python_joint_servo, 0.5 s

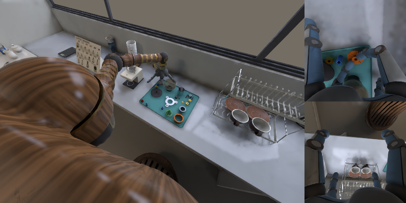R joints 102 97 -63 135 115 -104 -15, 365 -470 1302, 0 0 -100, 61 79 0, 195, tips 0 -110 179, 109 0 179, 0 109 179, -109 0 179. L joints 49 76 -100 71 80 -76 -120, 779 411 894, 0 0 -100, 81 58 0, 17, tips 0 18 162, 137 0 165, 0 -19 163, -139 0 163. Torso joints 419. Base. Camera 95 41 1653, 47 33 -82, 57 -82 0
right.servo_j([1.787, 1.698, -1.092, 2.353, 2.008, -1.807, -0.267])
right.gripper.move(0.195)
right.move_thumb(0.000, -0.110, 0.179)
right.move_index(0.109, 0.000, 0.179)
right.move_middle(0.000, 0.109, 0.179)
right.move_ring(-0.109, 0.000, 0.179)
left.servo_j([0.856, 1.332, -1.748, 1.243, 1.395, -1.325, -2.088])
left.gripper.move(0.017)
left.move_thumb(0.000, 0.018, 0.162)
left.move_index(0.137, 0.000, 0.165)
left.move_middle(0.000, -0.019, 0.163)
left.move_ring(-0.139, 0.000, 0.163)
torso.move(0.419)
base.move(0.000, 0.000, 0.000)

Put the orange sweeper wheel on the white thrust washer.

left.servo_j([0.862, 1.343, -1.738, 1.258, 1.400, -1.340, -2.083])
left.gripper.move(0.001)
left.move_thumb(0.000, 0.015, 0.161)
left.move_index(0.133, 0.000, 0.168)
left.move_middle(0.000, -0.014, 0.160)
left.move_ring(-0.133, 0.000, 0.168)
